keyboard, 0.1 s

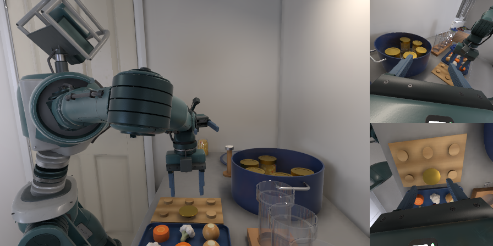R -6 305 596, 0 100 0, 100 0 2, 73. L 77 173 847, 42 24 -88, -90 -1 -43, 90. Base. Camera 392, -1 17 99, 100 4 0

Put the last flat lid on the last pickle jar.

R> d1 f16
